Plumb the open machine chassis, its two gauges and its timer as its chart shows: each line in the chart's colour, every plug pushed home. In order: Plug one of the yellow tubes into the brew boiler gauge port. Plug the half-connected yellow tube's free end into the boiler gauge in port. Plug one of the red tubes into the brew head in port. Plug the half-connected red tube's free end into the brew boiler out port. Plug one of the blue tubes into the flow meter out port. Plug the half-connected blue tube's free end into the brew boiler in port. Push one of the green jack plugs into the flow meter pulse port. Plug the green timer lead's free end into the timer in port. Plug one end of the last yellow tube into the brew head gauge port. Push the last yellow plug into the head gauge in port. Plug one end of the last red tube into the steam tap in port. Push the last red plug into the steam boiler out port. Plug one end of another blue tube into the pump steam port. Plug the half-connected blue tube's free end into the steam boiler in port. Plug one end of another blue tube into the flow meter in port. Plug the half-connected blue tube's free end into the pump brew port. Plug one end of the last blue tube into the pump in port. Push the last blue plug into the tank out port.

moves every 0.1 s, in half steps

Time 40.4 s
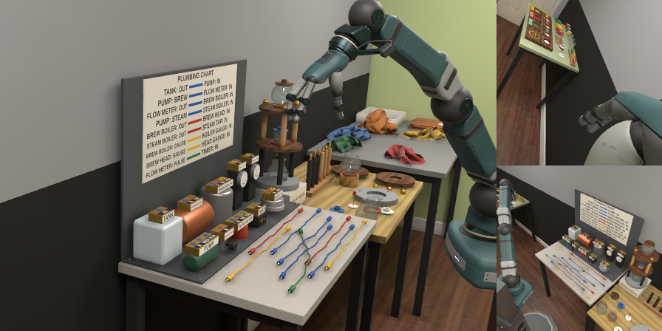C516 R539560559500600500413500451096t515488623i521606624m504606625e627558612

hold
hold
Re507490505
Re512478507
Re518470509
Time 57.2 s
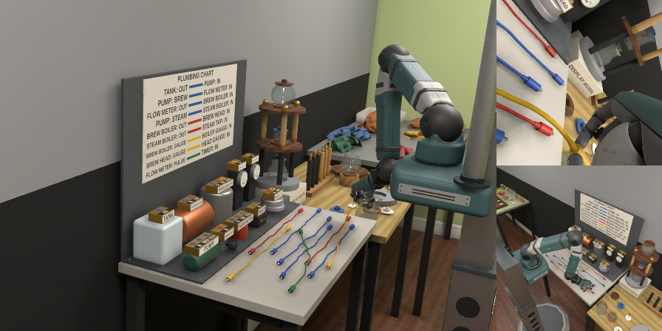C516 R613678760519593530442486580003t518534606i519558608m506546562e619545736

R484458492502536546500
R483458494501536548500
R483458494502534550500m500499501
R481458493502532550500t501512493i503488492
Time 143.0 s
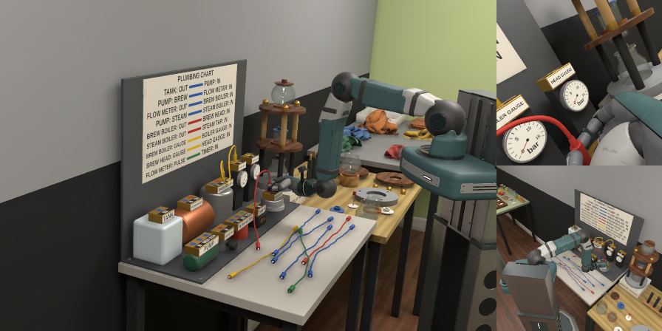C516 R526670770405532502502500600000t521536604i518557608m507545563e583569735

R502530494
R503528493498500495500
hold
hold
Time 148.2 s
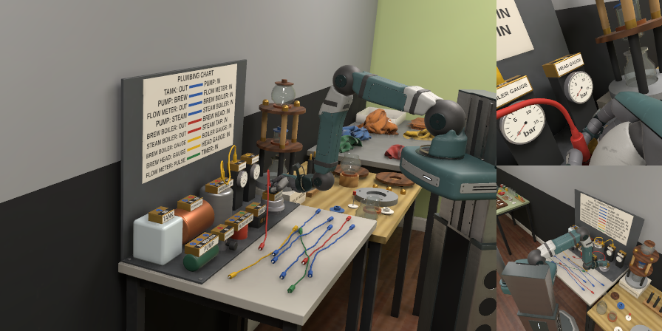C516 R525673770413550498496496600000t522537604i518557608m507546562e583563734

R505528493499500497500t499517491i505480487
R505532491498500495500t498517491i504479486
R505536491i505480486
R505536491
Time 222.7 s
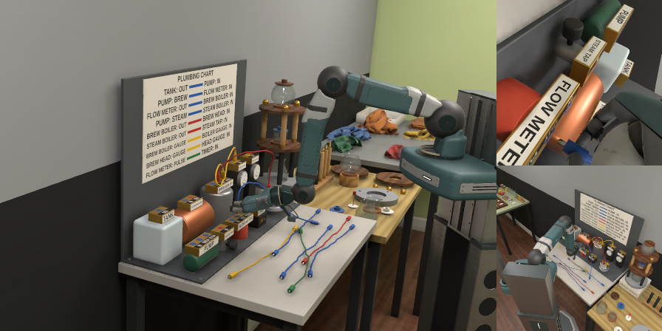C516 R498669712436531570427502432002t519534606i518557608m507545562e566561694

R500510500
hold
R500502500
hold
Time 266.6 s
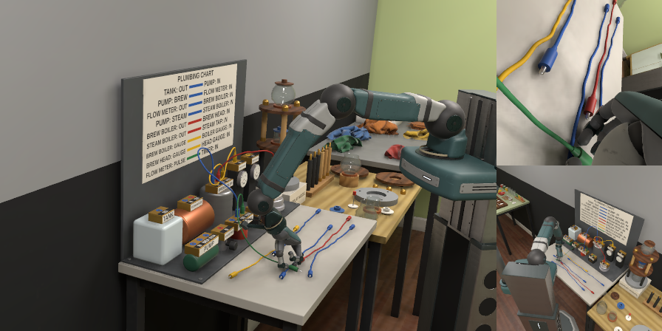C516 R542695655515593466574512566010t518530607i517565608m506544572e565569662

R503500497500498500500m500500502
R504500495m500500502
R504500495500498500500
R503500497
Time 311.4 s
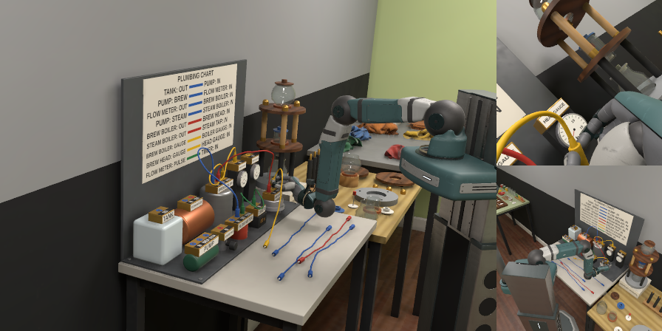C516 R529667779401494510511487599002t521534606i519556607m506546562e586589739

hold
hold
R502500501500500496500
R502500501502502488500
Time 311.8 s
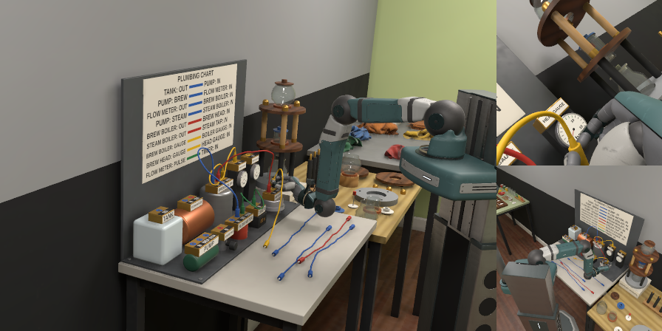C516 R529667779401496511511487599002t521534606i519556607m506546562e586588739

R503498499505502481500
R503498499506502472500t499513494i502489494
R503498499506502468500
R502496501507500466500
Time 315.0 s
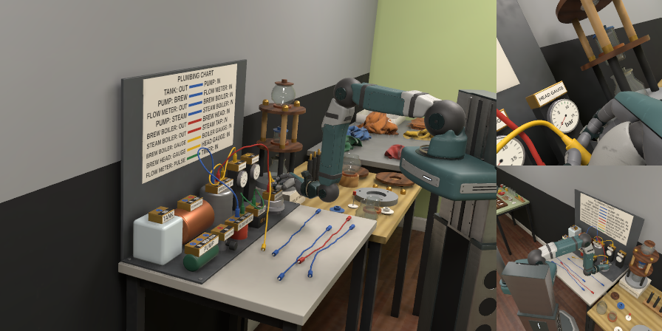C516 R530670779405531511505482598000t523536605i518557607m506546562e586574739

Ri506475479
hold
hold
hold
hold
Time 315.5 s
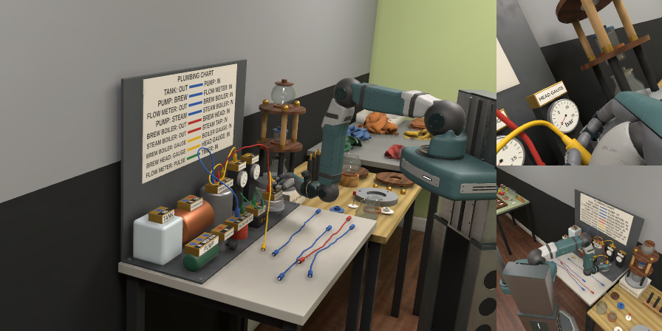C516 R530670779405531511505482598000t523536606i519557607m506546562e586574739

hold
Rt498523484
hold
hold
R501512498499500497500
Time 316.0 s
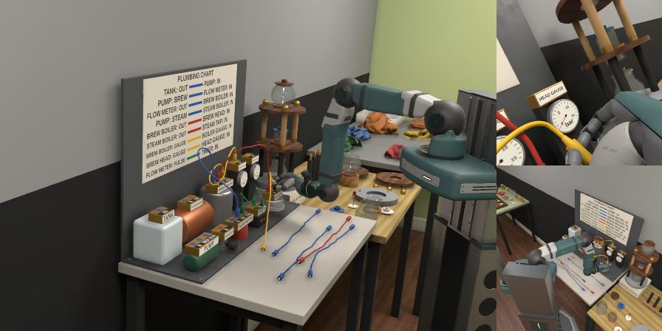C516 R530670779405531511505482598000t522536605i519557607m506546562e586574739

R501518498
R501522498500500496500
R501524498500500496500
R501524496500500496500
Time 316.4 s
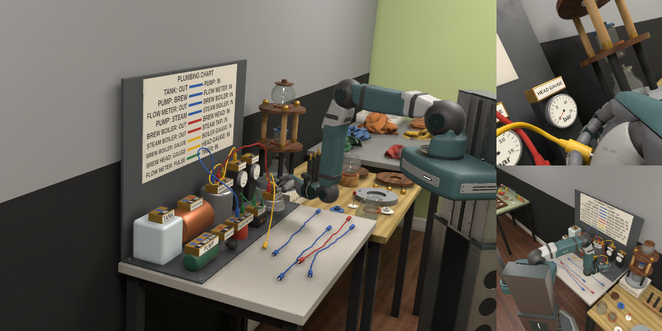C516 R530672778406533511505482598000t520538605i519554606m506546562e586575739

R501518496499500497500t500523485i506477481
R501518498499500497500t501522485i504480486
Rt501522484
Rt501523483i505479484
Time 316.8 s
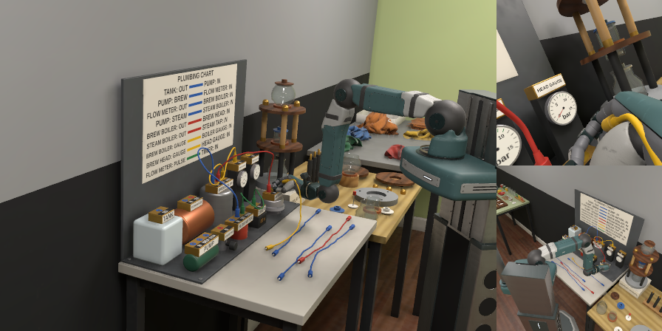C516 R530673778407535510504482598000t521541605i520550606m506546562e586575739

Rt501525481i505478482m500499500
hold
R497502501500500500500t502526480i506477481
Ri506477480
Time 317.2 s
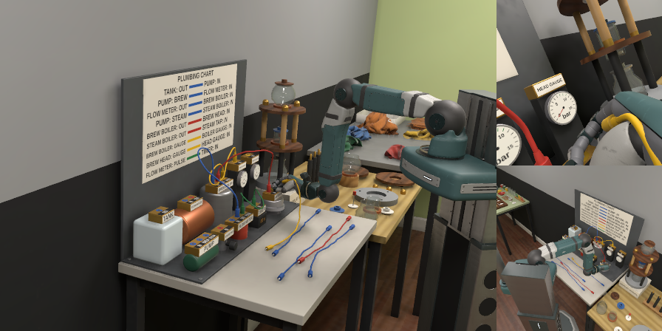C516 R530673778407536510504483598000t521541606i520550607m506545563e586574739

Rt502526479i506477479
Rt502527478
hold
hold
Ri506476478
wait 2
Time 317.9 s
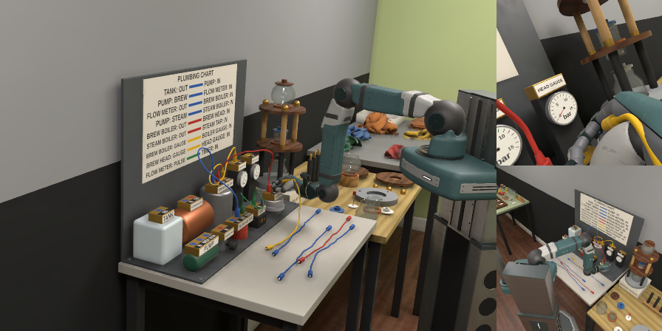C516 R530673778407535510504482598000t521542606i519550607m506545562e586574739

hold
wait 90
R501494503
R502482501
R506476502
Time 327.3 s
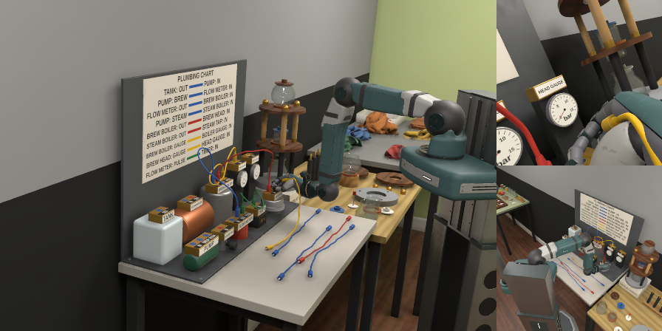C516 R530671778407535510504482598000t521542606i519550608m506545562e586573739

R513476501499502497500
R525482501496504494500i506476477
R538490502495506492500
R552496503493508491500
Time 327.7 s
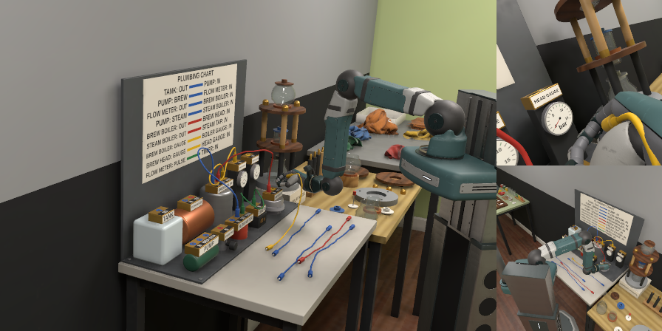C516 R535668779408539511506485599000t521542606i519550607m506545562e588567740

R561500504491508490500
R561506504489510489500
R557516502491508490500
R542528501493506491500
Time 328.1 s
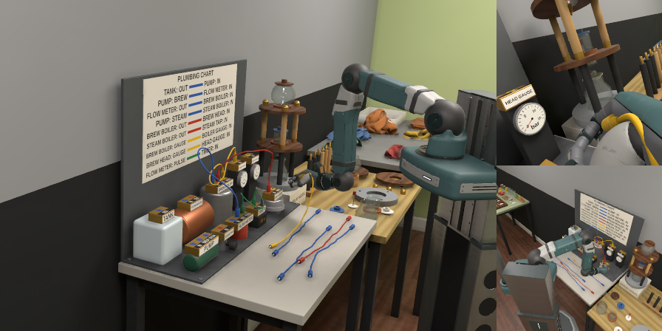C516 R547669779412546514511491599000t521542606i519550607m506545562e592562743

R528538500496504494500
R513544499
R507546498
R504546500
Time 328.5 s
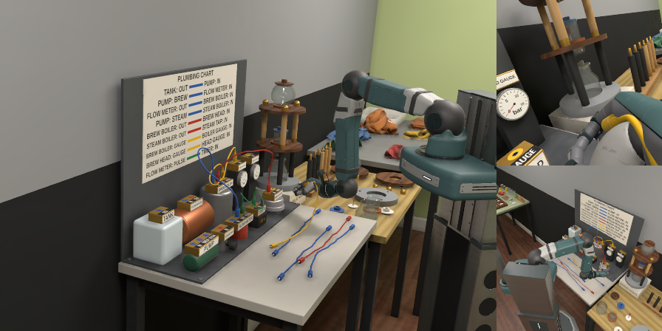C516 R551678779414548515513492599000t521542606i519550607m506545562e593569745

R504548500
R505548498
R505546498
R504542500
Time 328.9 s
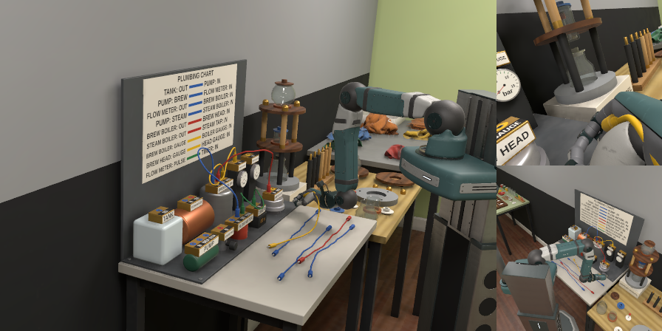C516 R552688779414548515513492599000t521542606i519550607m506545562e592579746

R504536500501500498500
R504526500500500496500
R506514500502498490500
R507508498504496484500
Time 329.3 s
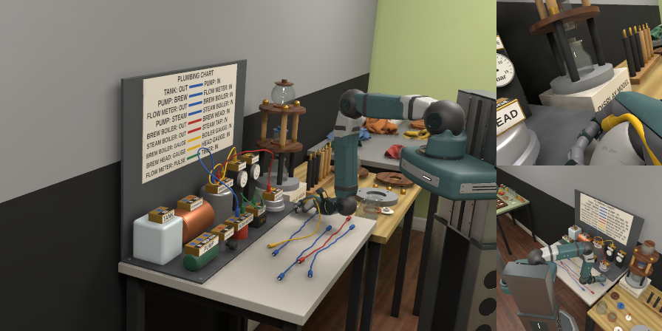C516 R553693779415551515512491599000t521542606i519550607m506545562e593584746

R509506499507492477500
R509504499509490471500
R508500501508488467500
R511498500509486465500
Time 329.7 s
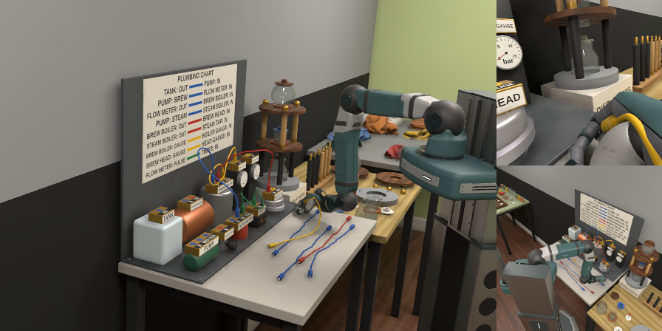C516 R555695778425565513503484599000t521542606i519550607m506545562e593579747

R511498500511484466500
R511498500512484468500
R508498501511484470500
R508498501507486475500
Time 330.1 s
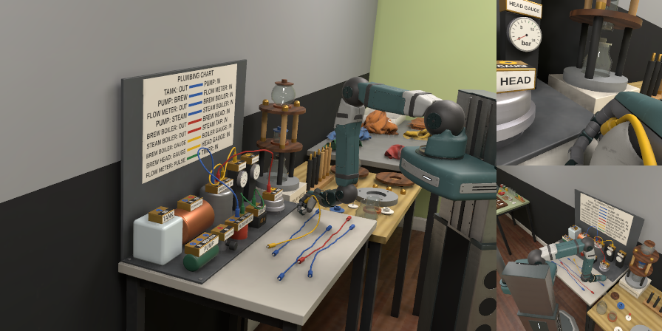C516 R558695779441580511488477597000t521542606i519550607m506545562e594573747

R506498500506488479500
R504498500506492485500
R502498501504494491500
R502500501
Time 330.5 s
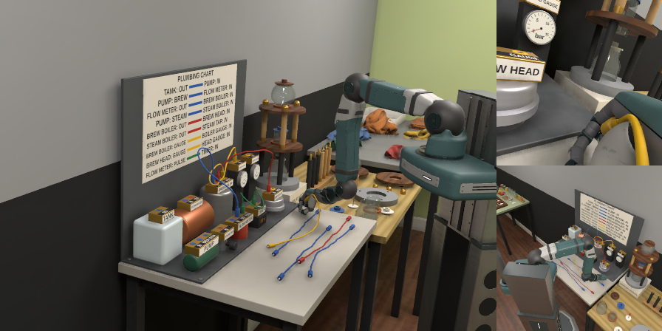C516 R559695779450586511479476595000t521542606i519550607m506545562e595570747

hold
hold
hold
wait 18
R502500501501498496500
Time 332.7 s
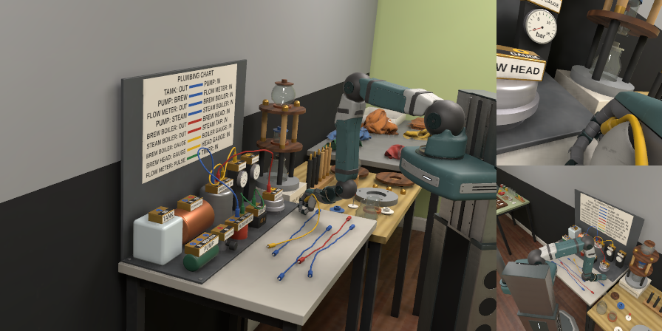C516 R559695779450586511478476595000t521542606i519550607m506545562e595570747

R502498501504494491500
R503498503508490486500
R505498504510486480500
R507498505512482475500
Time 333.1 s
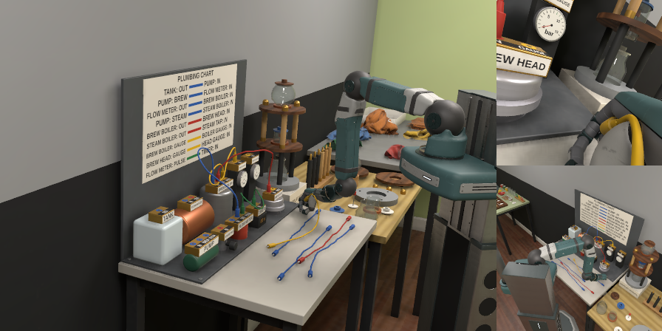C516 R560695779458590512470474592000t521542606i519550607m506545562e595568747

R509498505513480473500
R509500504513480473500
R509498505513480473500
R509498505513480473500
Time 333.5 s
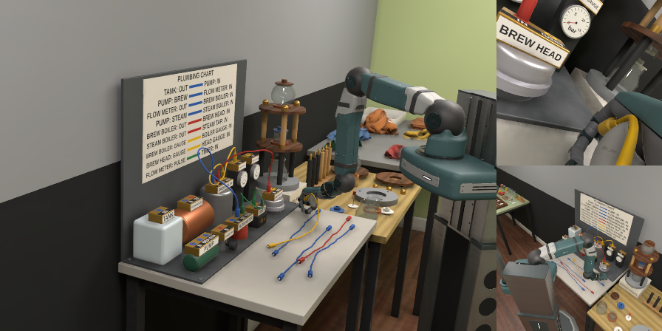C516 R563695780474595515452474584000t521542606i519550607m506545562e596565747

R509500505512480475500
R509500505513480477500
R508496507513480477500
R507496505513478477500
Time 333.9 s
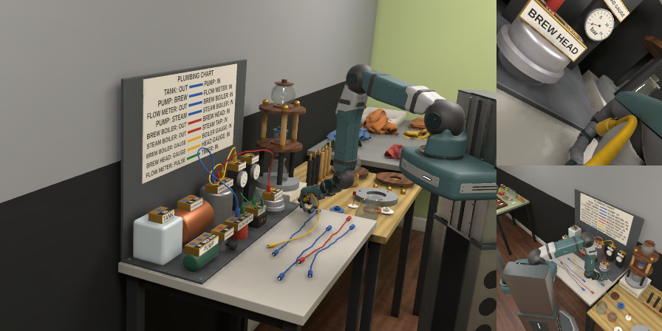C516 R565695782489597521436476573000t521542606i519550607m506545562e597563747

R507496505515478478500
R506496507514480480500
R506494507513482482500
R504494506513484483500
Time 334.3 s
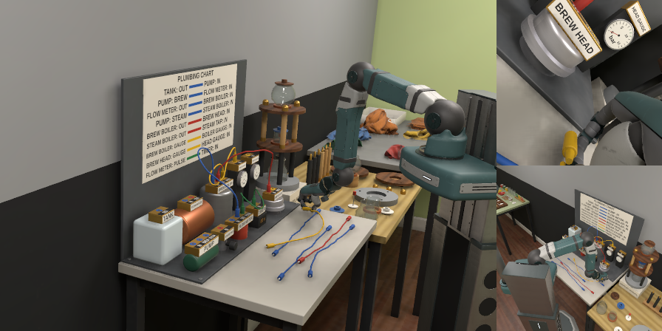C516 R567694783499595530423480560000t521542606i519550607m506545562e597561746

R504494506511486487500
R503496503508490490500
R501498503505494493500t499511492i502491493m500500501
Rt499509493i502493494m500501498
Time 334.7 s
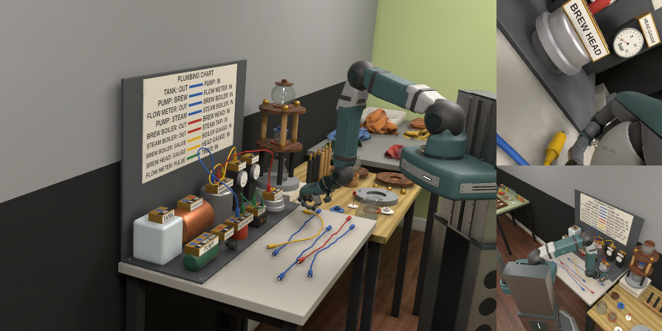C516 R568693785504593536417483553000t521542606i519550607m506545563e597560746

R500500500
Rt500515488i503488490m500501497
Rt499510492i502492494m500501498
R500498500t499507493i502494495
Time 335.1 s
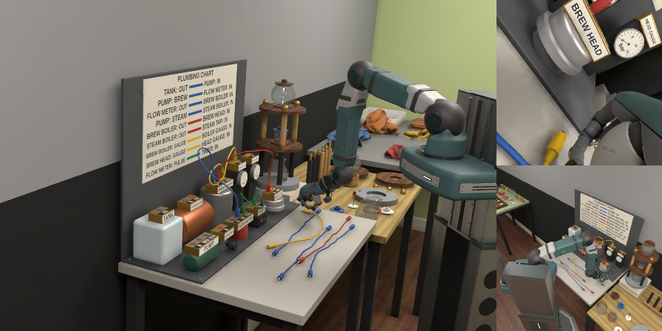C516 R568693785504593536417483553000t521542606i519551606m506546560e597560746

R500484500t498501496i501500498m500499502
R501470498t497490501i499512501m500497507
R499456491499500502500t497482501i498520503m500496511
R496448481497502503500t498483502m500499508
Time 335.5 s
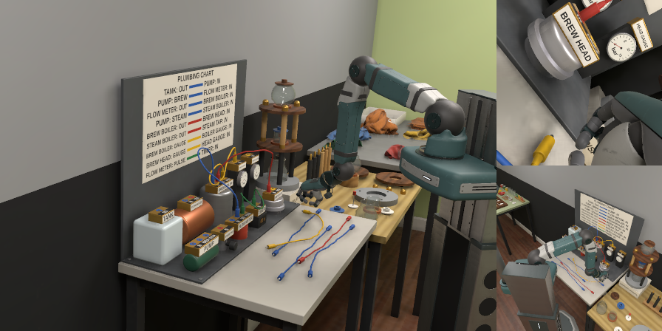C516 R568688784503593536417483553005t518533605i519562607m506543566e598555745

R492456465491504507500t499491501i498509501m500500506
R488470446486504510500i499501500m500501505
R484484423482506513500t500501501
R479488409479508516500t500501500
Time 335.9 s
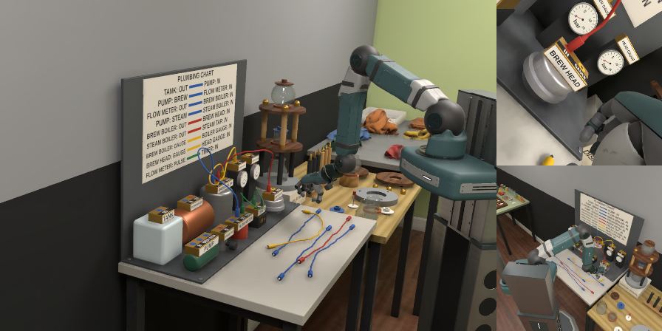C516 R565681773498596528420482557018t517524606i517570608m506543574e596547740

R476492399476508517500t500502500i500499500
R475492396475506516500i500499500
R473496396473506513500i500499500
R469498396472506513500i500499500
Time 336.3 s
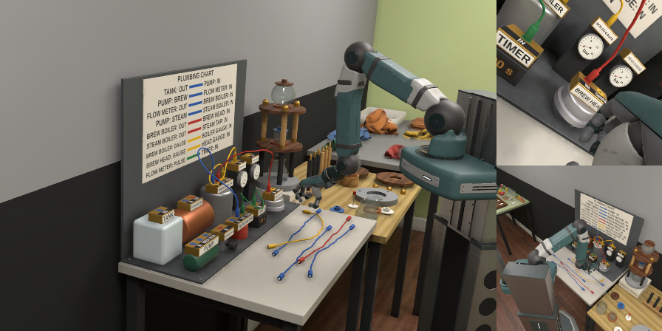C516 R560679752488599511425484564016t517526606i517569608m506544574e590544731

R466500399472504513500
R461502400472504511500t500501500i500499500
R457506400472502511500
R454508401473502509500
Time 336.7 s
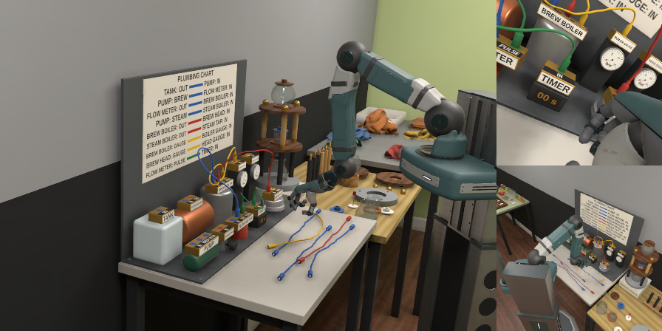C516 R552680731480598492428491569014t517527606i517568608m506544574e582544720

R449510404472502506500
R448512405473504505500
R448514407473504505500
R448516412475504503500
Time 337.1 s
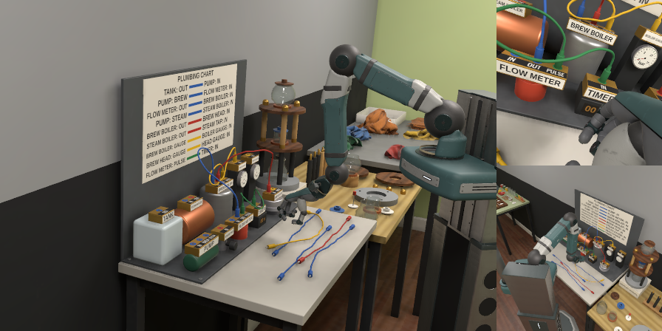C516 R542682711476594474430501571014t517527606i517568608m506544574e575546707

R455516423478504502500
R462518436480504501500
R473528453487504499500
R482536468492502499500
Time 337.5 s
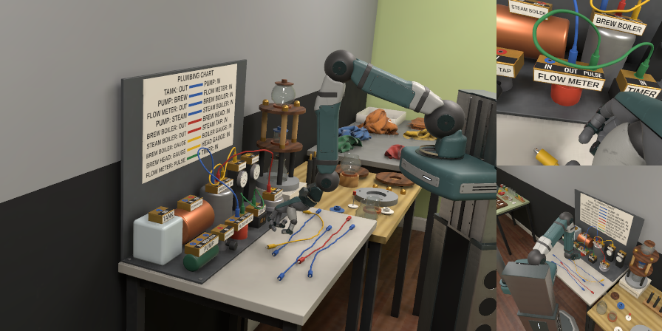C516 R534686698474589463432511572014t517527606i517568608m506544574e570550698

R490536481496500500500
R496526494
R500514500
hold
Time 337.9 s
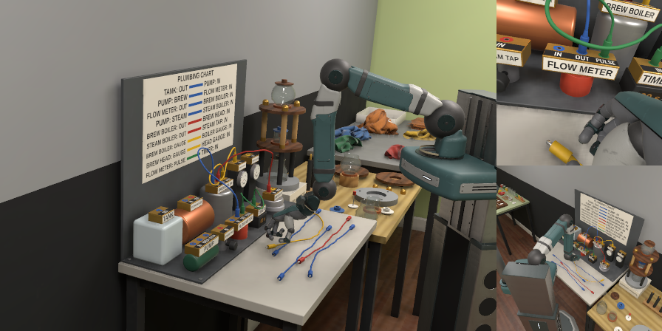C516 R532692695474588461432512572014t517527606i517568608m506544574e568556697

R500500500
hold
R498500499
R492504493
R487510489500498500500
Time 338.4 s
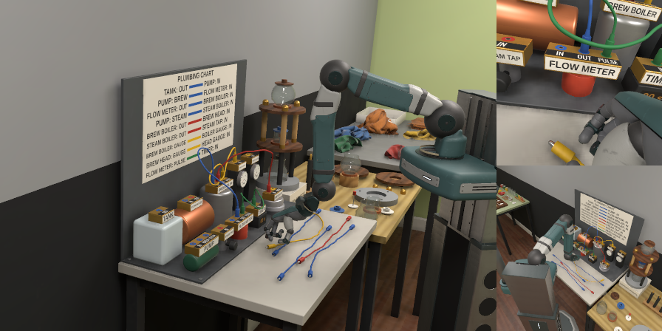C516 R531693695474588461432512572014t517527606i517568608m506544574e568556697

R487516489500496500500
R490518492
R495518496
R498516499
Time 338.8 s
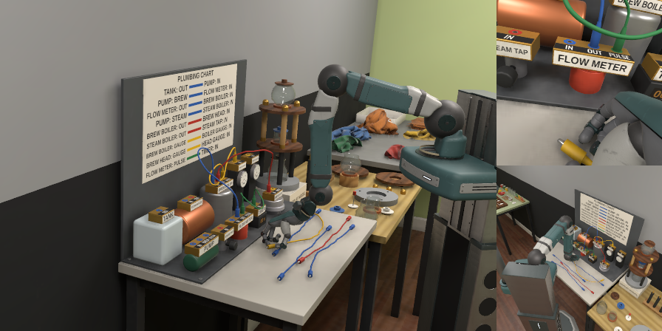C516 R530696693475588460430512571014t517527606i517567608m506544574e567559695

hold
hold
R503506499
hold
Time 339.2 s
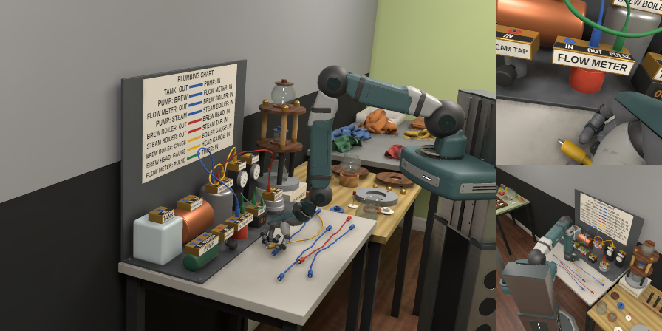C516 R529697693474588461430511571014t517527606i518566607m506544574e566560696

hold
hold
Rt500504500i500497502
Ri500496501
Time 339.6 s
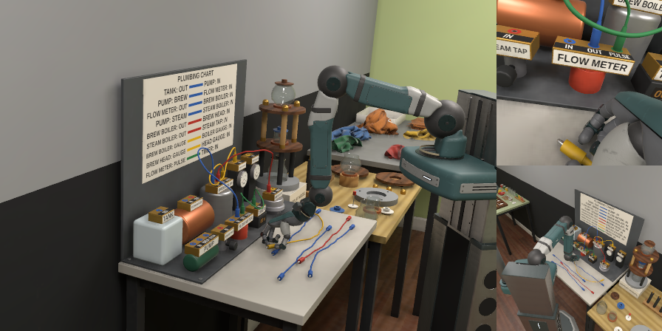C516 R529696694474588461430511571011t517528607i518565607m506544574e566560696

Rt500504500i500496501
Rt500503500i500496501
Ri500496501
Rt500502500i500496501
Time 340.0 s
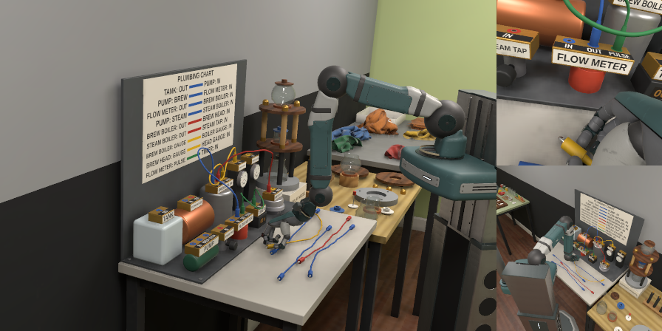C516 R530697694474588461430511571005t518532607i518560607m506544574e566560696

Rt500503500i500496501
Rt500500499i500499500
Rt500503498i500497499m500500499
Rt501505497i501495498m500500497
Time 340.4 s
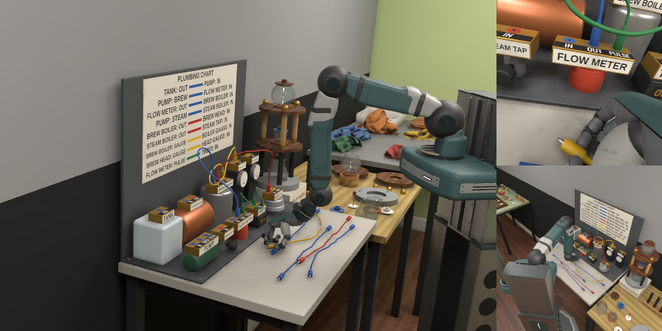C516 R530697693475588461430512571004t518532606i518558607m507544574e566560696

Rt501506497i501495498
Ri501495498m500500497
Rt500505498m500500497
Rm500500497
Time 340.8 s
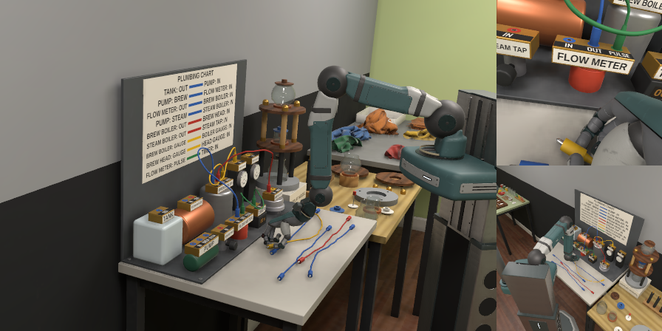C516 R530697693475588461430512571002t518534605i519558607m507544569e566560696

Rm500500497
hold
R501502498t501506498i501493498m500500497
R500492494t501510495i502490495m500500497
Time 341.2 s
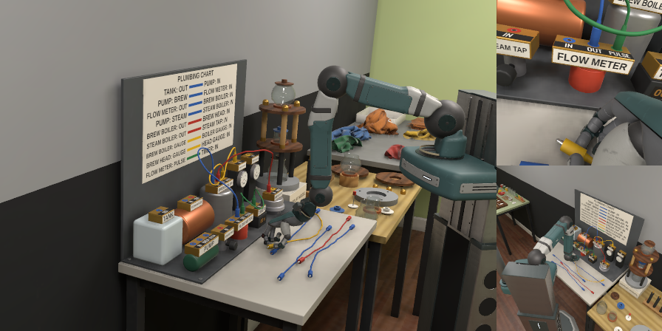C516 R530697693475588461430512571002t518534606i519558608m507544566e566560696

R499478487500498500500t501512494i502488493m500500497
R495462479500496500500t501511495i502489494m500501498
R491456473500492500500t501507497i501492496m500501498
R485456462501490498500t501505498i501494497
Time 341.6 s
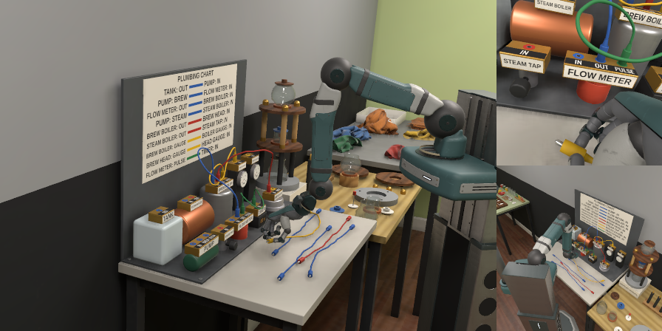C516 R529689689476588460428512568002t517534606i519557608m507545563e568554693

R478458451500488500500
R473458436500486500500
R468458428500484500500
R463466422500482500500
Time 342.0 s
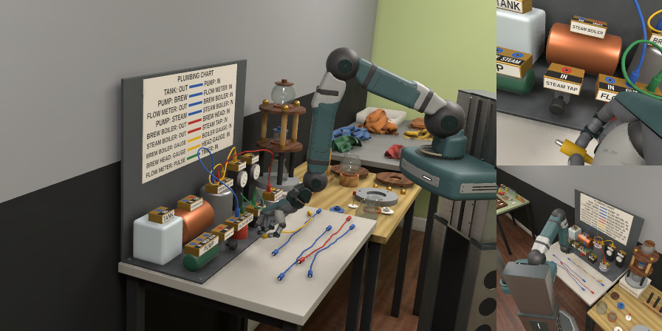C516 R523681676481588457421512560002t517534606i518557608m507545563e570546685

R462478419500482500500t501506497i501493496
R461496417500482500500
R461510417500482500500
R465522424500484500500
